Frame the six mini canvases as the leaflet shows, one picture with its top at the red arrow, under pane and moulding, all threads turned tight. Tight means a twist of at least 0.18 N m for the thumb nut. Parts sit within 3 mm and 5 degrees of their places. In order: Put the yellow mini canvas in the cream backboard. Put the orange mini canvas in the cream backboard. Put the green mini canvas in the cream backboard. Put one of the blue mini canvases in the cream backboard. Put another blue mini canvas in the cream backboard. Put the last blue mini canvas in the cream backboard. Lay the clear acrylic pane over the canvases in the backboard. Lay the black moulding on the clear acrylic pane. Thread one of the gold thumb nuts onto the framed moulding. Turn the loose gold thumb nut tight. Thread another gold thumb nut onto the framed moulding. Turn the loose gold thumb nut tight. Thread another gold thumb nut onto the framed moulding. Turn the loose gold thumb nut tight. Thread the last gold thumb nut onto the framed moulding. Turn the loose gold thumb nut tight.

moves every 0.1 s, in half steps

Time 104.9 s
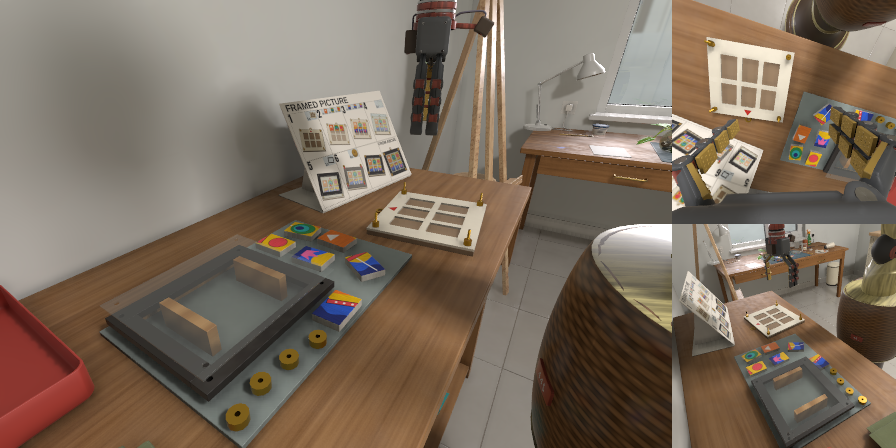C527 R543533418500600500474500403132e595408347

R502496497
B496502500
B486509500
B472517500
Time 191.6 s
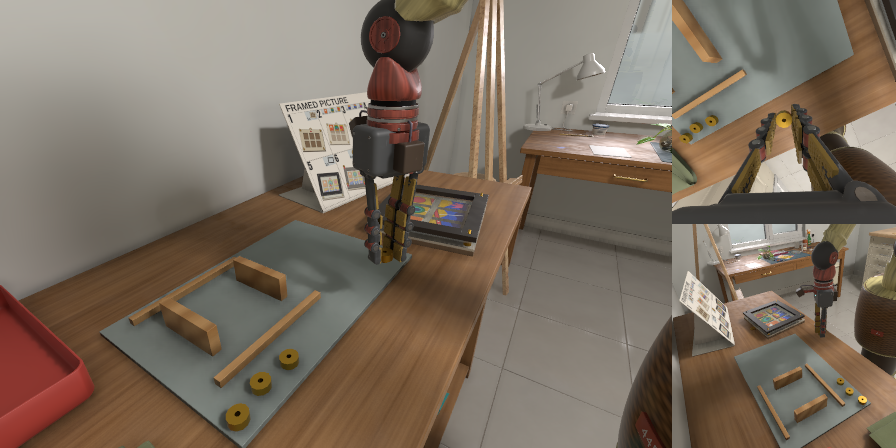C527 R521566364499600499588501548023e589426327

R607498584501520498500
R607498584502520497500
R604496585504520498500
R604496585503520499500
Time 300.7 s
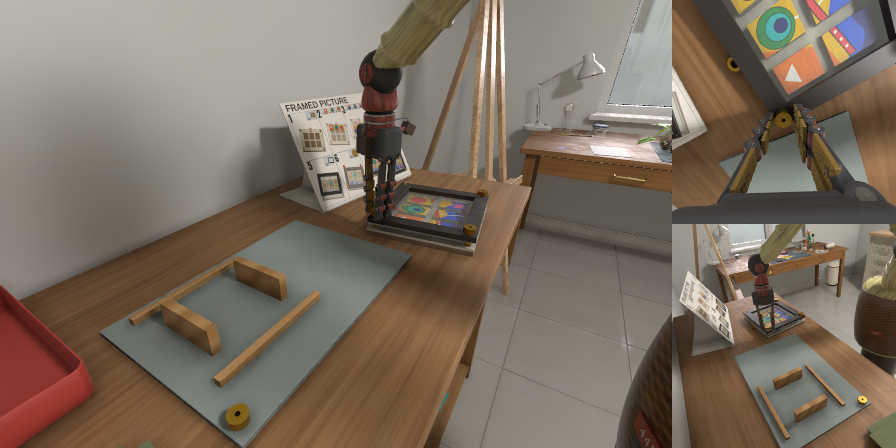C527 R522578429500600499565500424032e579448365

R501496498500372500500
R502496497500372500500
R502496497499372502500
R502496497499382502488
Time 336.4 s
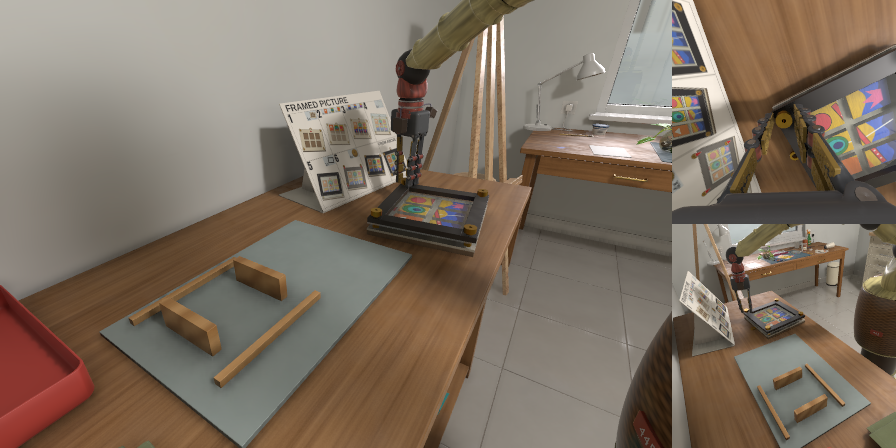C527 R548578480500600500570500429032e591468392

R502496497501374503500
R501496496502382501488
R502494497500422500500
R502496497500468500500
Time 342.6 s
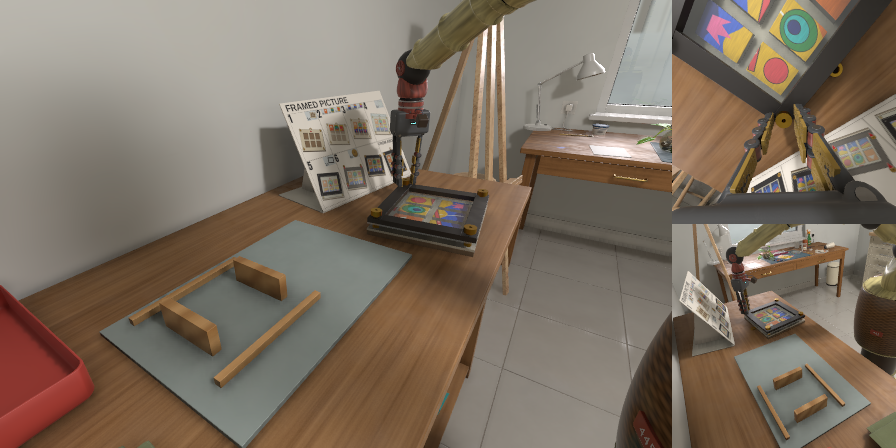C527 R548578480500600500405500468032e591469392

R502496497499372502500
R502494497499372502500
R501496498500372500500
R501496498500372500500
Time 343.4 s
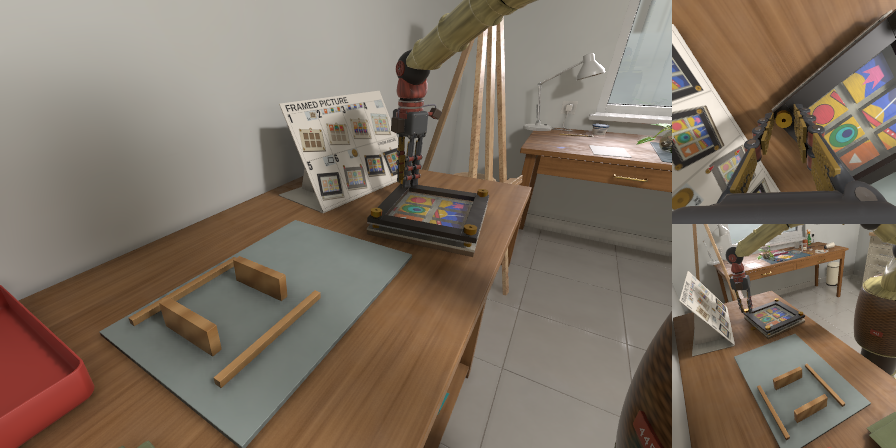C527 R548578480500600499552499415032e591469392

R502494497502372501500
R501494496500372500500
R501494498500380500488
R501496498499422502500
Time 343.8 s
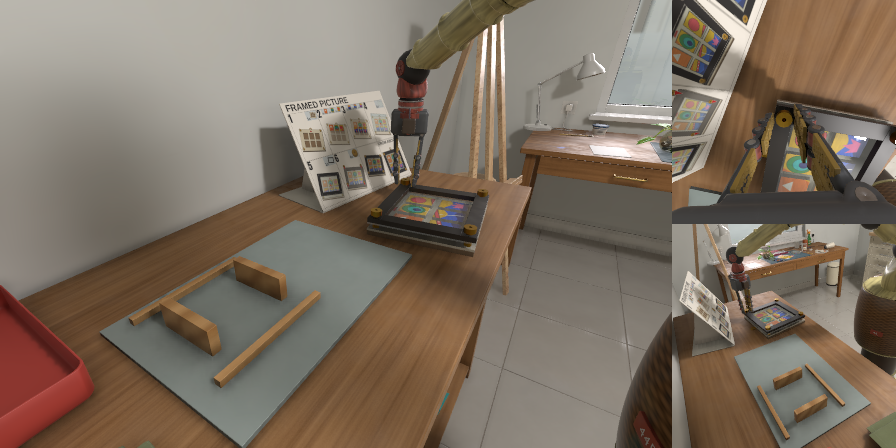C527 R548578480500600500599500487032e591468392

hold
R502496497500496500500
hold
hold
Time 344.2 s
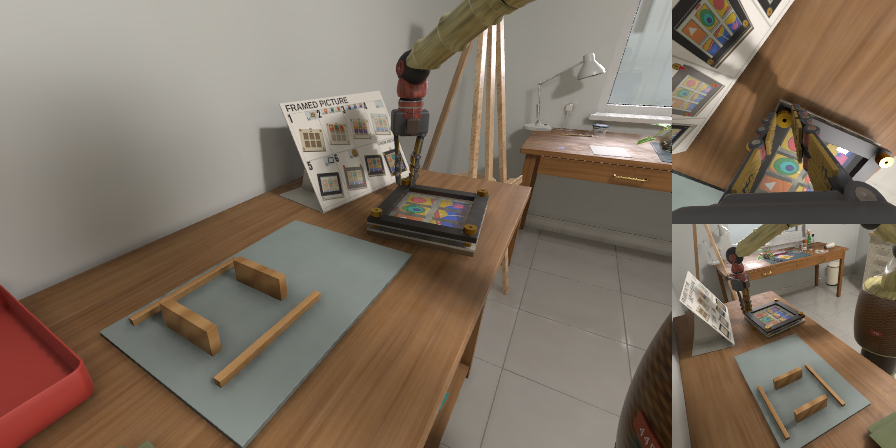C527 R548578480500600500600500500024e591469392

hold
R502496497500500500495
hold
hold
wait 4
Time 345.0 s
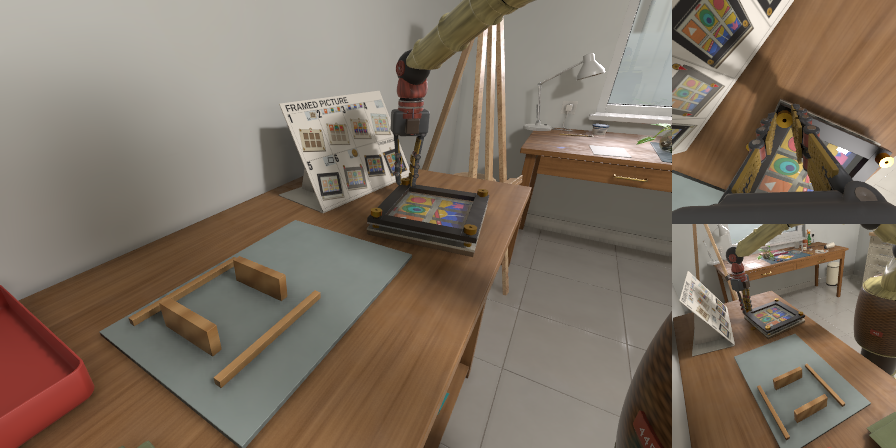C527 R548578480500600500600500500023e591469392

R502496497500550500500
R502496497500600500500
R502496497500626500500
R502496497501626498500
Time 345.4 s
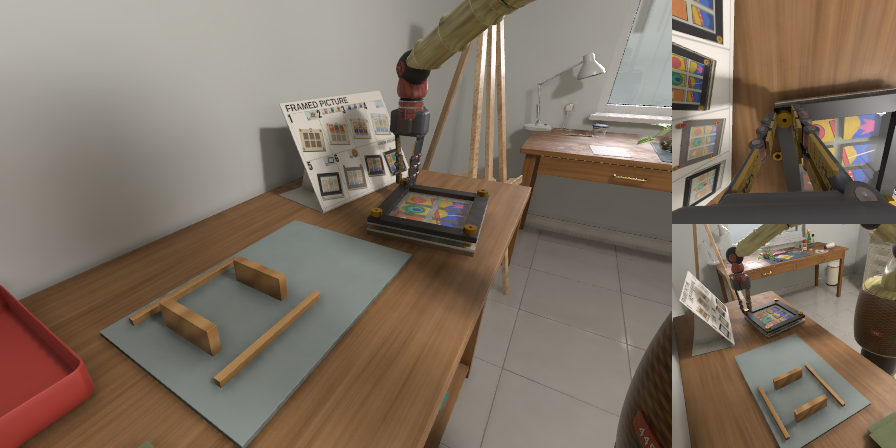C527 R548578480500600500579500439023e591469392

R502496497501628498500
R502496497501628498500
R501496496500628500500
R502496494500628500500
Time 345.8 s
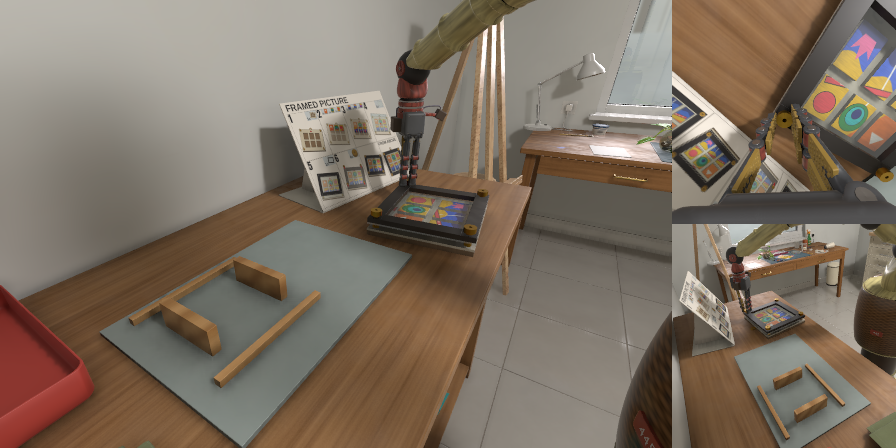C527 R548578480500600500501500400023e591468392

R501496496500628500500
R501496496500628500500
R501496496500626500500
R501496496500626500500
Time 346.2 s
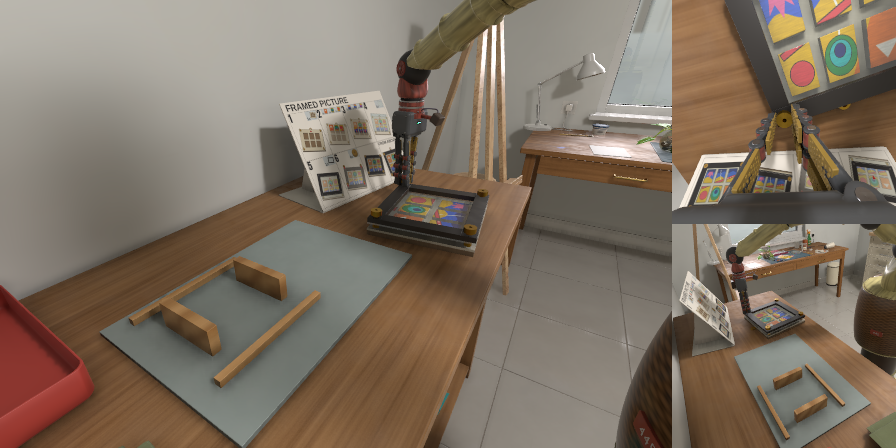C527 R548578480500600500423500436023e591468392

R501496496501628498500
R501496496501628498500
R499496494500628500500
R501496496500628500500
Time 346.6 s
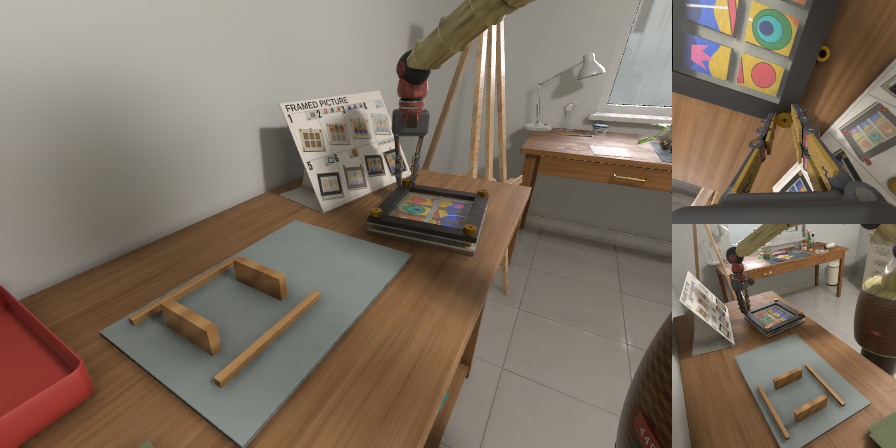C527 R548578480500600500402500521023e591468392

R499496497500628500500
R499496497500628500500
R499496497501628498500
R499496497501628498500
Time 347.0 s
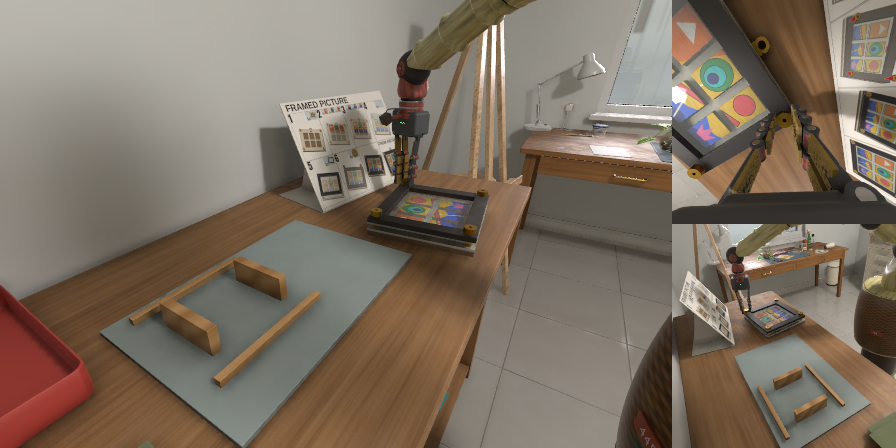C527 R548578480500600500456500590023e591469392

R499496497501628498500
R499496497502628501500
R499496497502628501500
R501496498502618501510
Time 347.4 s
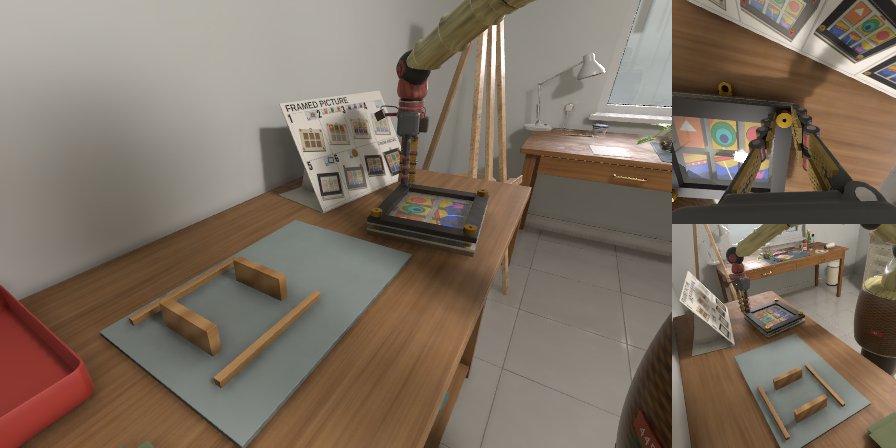C527 R548578480500600500543500590023e591468392

R501496498501578498508
hold
Re499520502
R502496497502500501500
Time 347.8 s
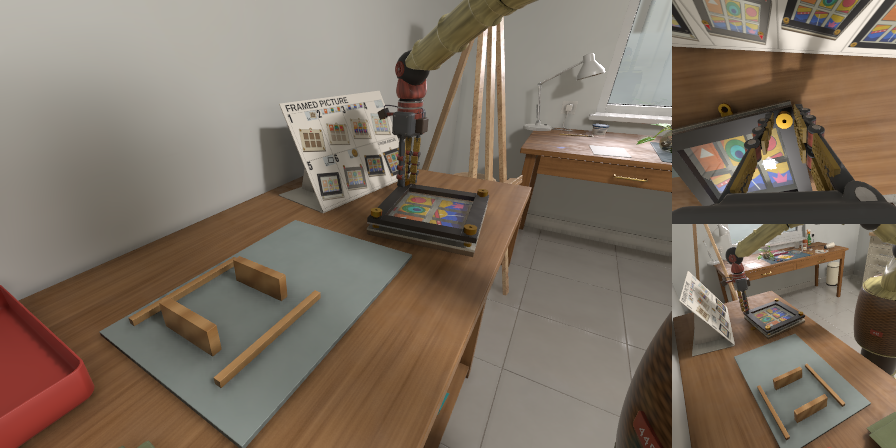C527 R548578480500600500563500578033e591469392

hold
hold
hold
hold
R502496497500452500500
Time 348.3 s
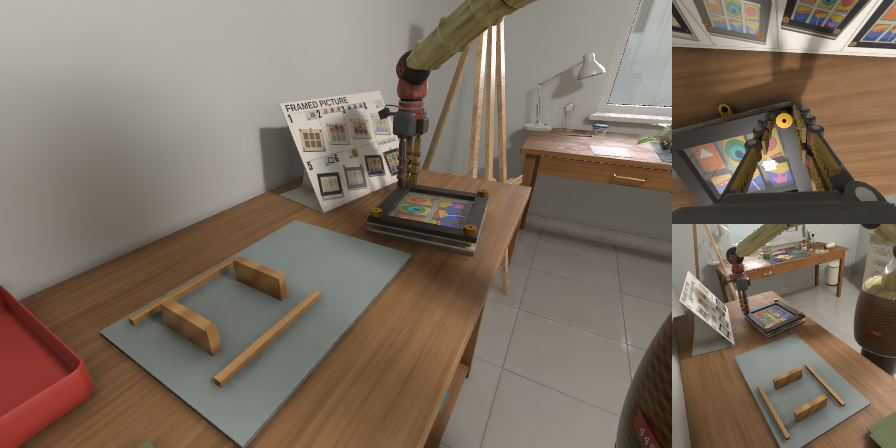C527 R548578480500600500563500578031e591469392

R502496497500404500500
R502496497500378500500
R499496497499376502500
R501496498499376502500
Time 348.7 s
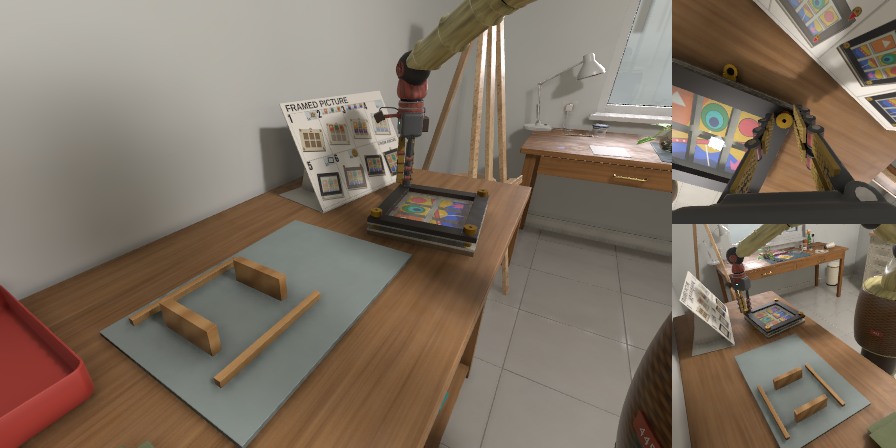C527 R548578480500600500493500600031e591469392

R502496497500378500500
R502496497500378500500
R501496496500378500500
R501496498500378500500
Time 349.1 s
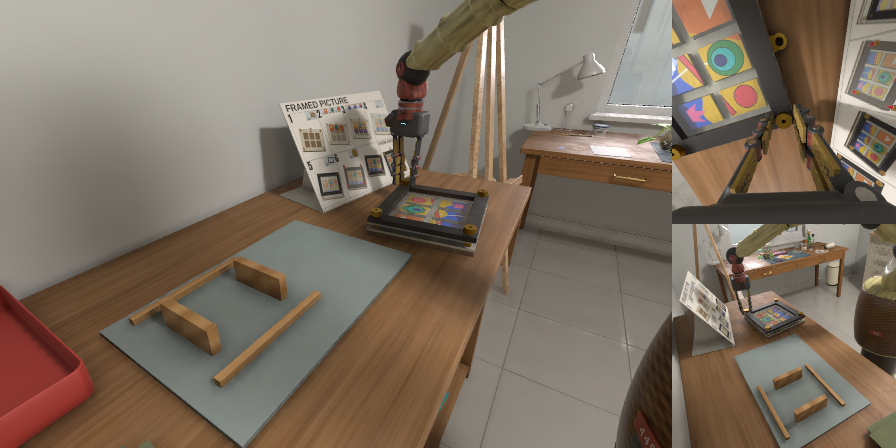C527 R548578480500600500419500559031e591469392

R502496497500376500500
R502496497499376502500
R502494497499378502500
R501496498500378500500
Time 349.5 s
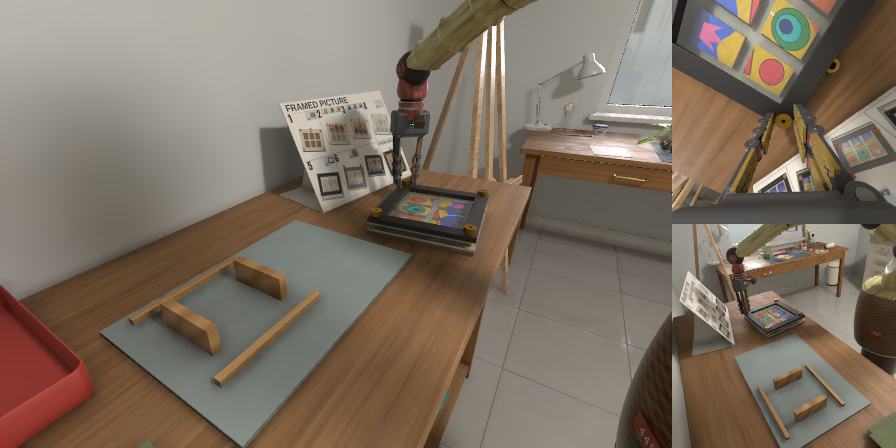C527 R548578480500600500403500477031e591469392

R501496498500376500500
R502496497500376500500
R502494497500378500500
R502496497500378500500
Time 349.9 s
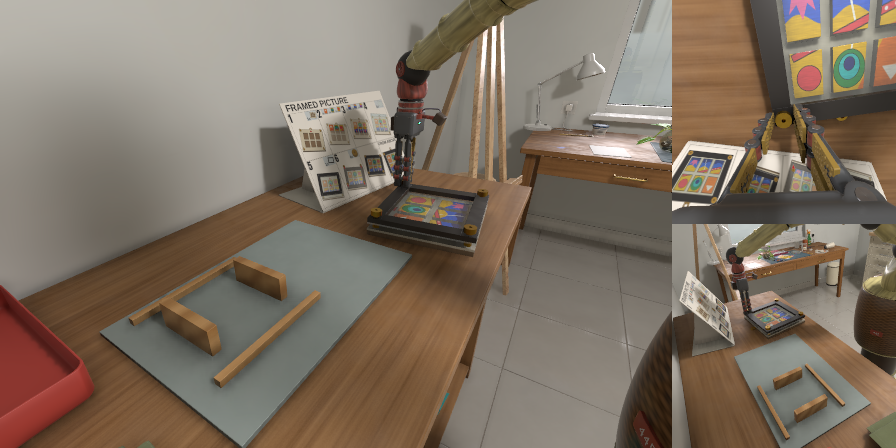C527 R548578480500600500455500411031e591469392

R501496498500378500500
R501496498499378502500
R502496497499376502500
R502496497500376500500
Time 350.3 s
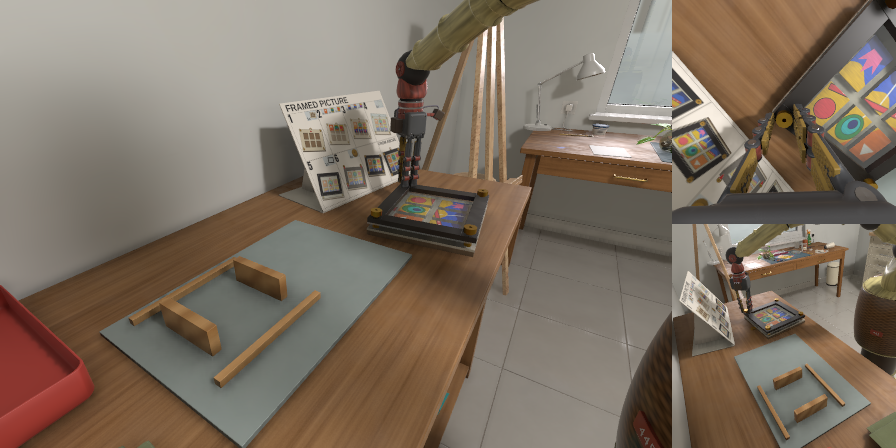C527 R548578480500600500538500408031e591469392

R502496497502378501500
R499494497501378503500
R502496497499386502488
R502496497500424500500
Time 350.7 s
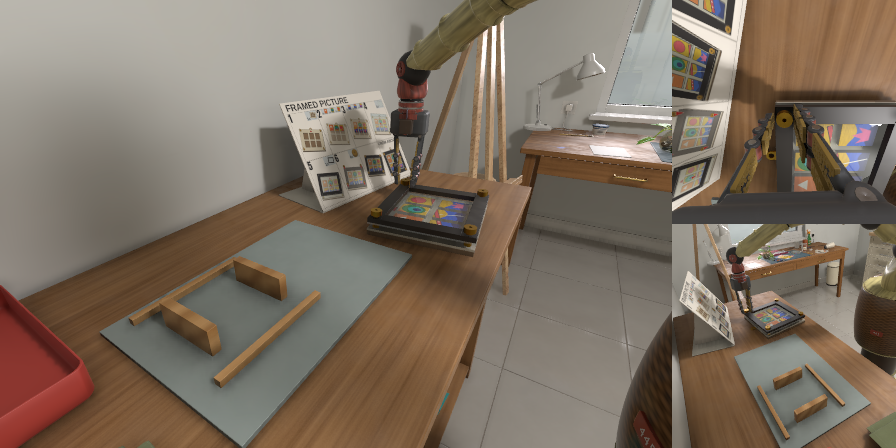C527 R548578480500600500595500468031e591469392

R502496497
hold
hold
R501496498500500500500
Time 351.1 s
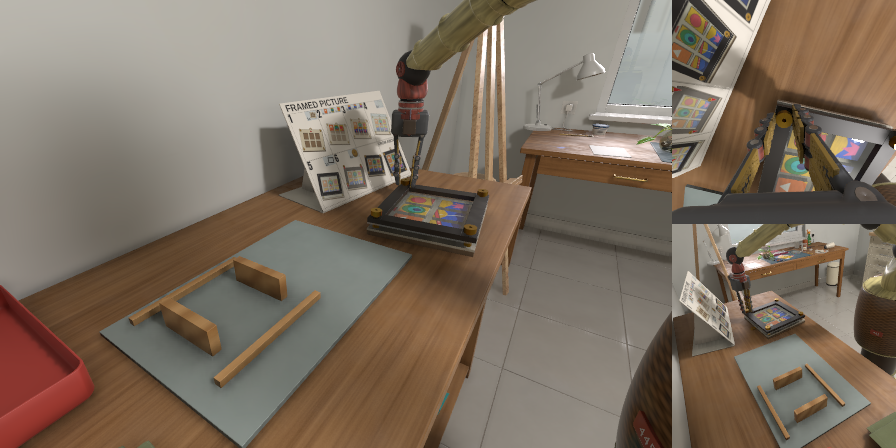C527 R548578480500600500598500481025e591469392

R501496498
hold
R502496497500500500494
hold
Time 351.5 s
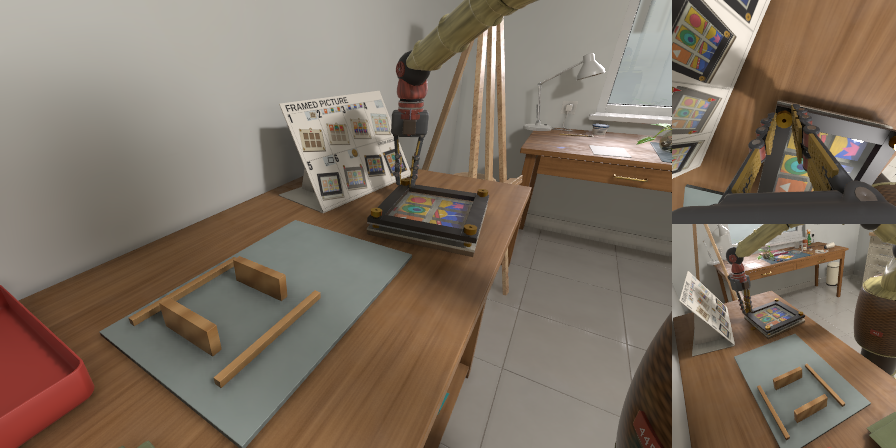C527 R548578480500600500598500481023e591469392

hold
R502494497502548501500
R502494497502596501500
R502494497500620500500
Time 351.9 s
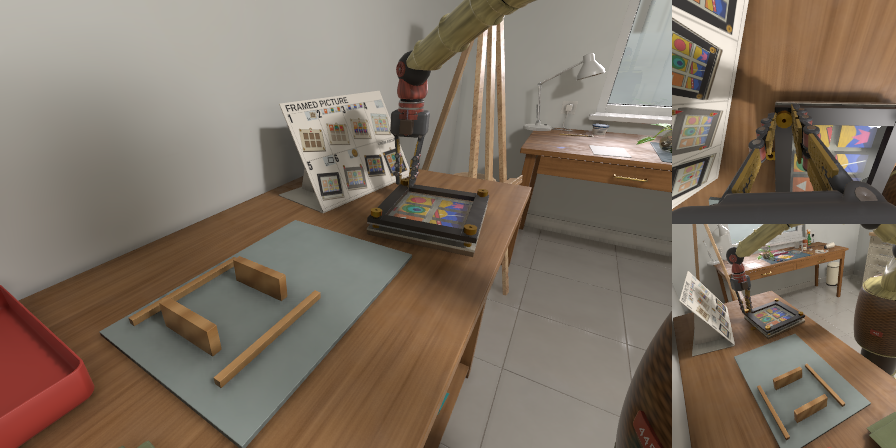C527 R548578480500600500587500451023e591468392

R502494497500620500500
R502494497500622500500
R501494496500622500500
R501494496501622498500
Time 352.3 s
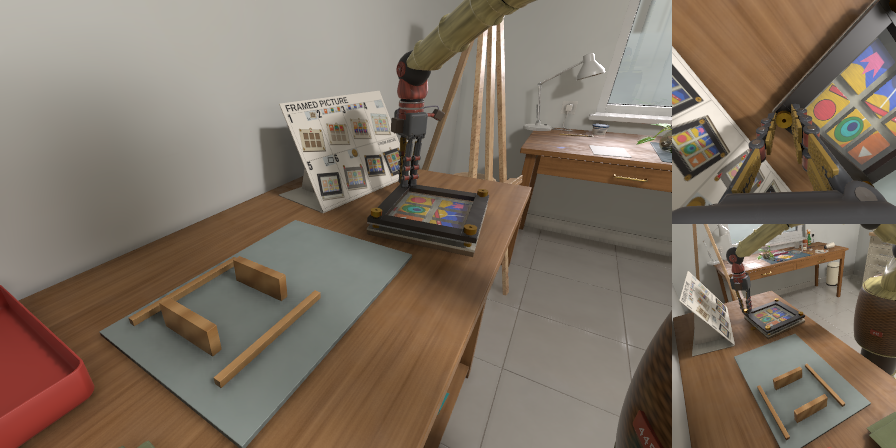C527 R548578480500600500520500402023e591468392

R501494496501622498500
R501494496500622500500
R501494496500622500500
R501494496500622500500
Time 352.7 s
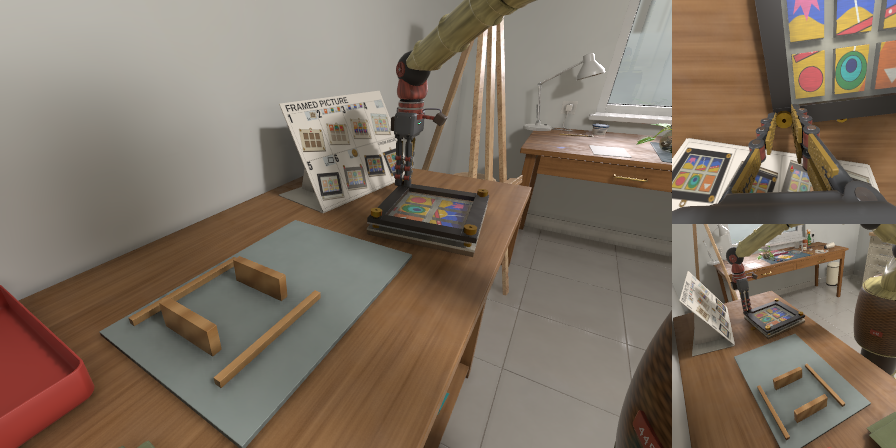C527 R548578480500600500439500421023e591468392

R501494496500622500500
R501494496500622500500
R501494496500622500500
R501494496501622498500
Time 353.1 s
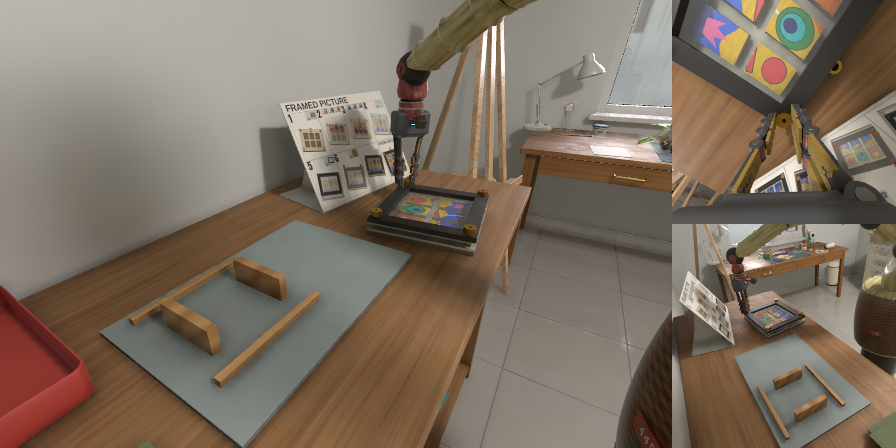C527 R548578480500600500400500494023e591469392

R501494496501622498500
R501494496501622498500
R501494496500622500500
R501494496500622500500
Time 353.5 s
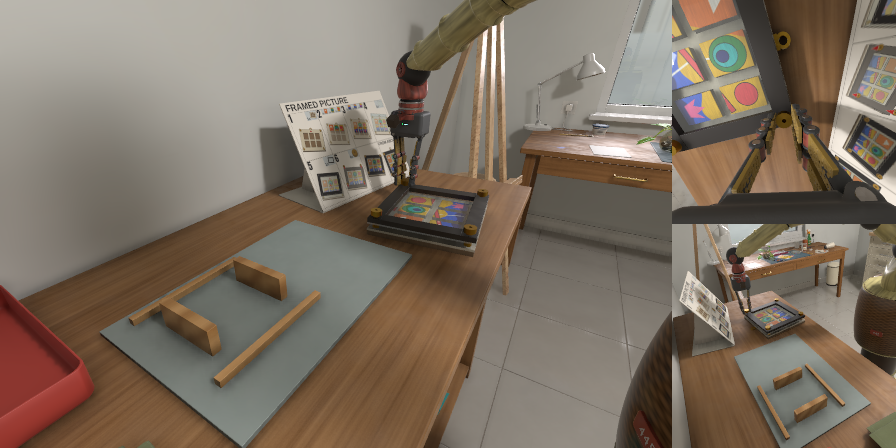C527 R548578480500600500430500572023e591468392

R499494497500622500500
R499494497500622500500
R502494497500622500500
R502494497500624500500
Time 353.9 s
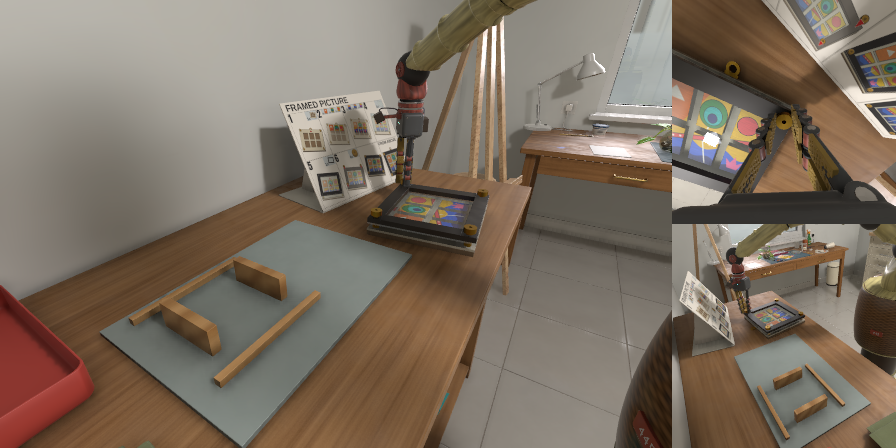C527 R548578480500600500507500600024e591468392

R505494496501616498507
R499494497501576498500
R502494497500532500500
hold
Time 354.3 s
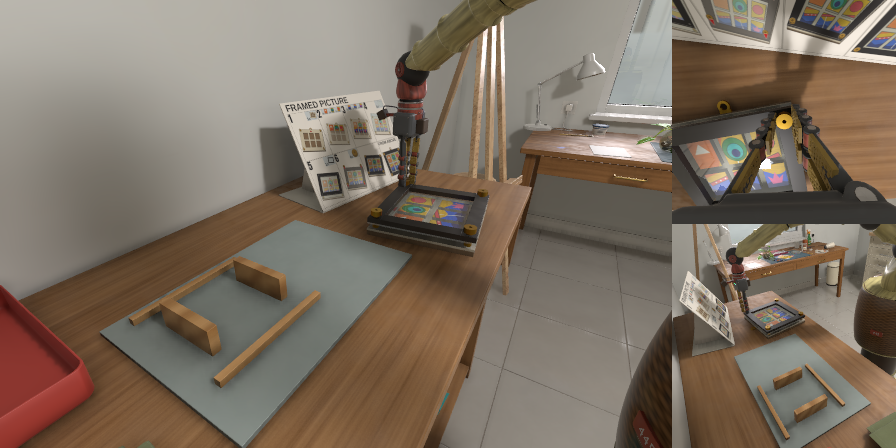C527 R548578480500600500559500581025e591469392

hold
hold
hold
hold
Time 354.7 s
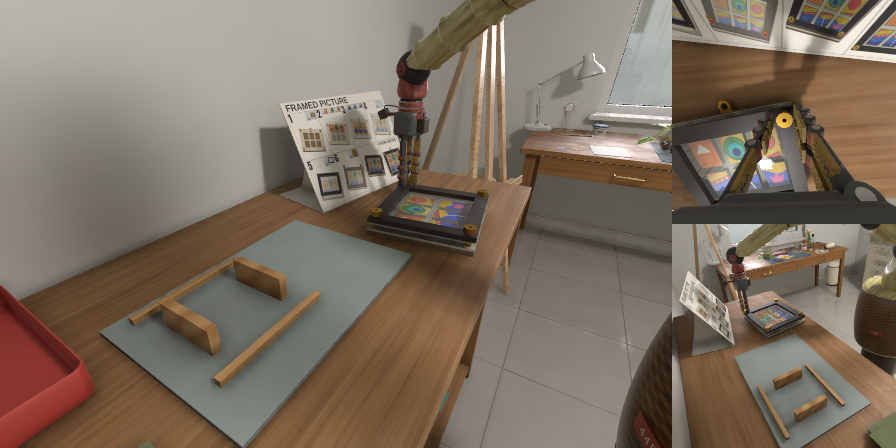C527 R548578480500600500559500581032e591469392

hold
hold
R501478496
R501460496
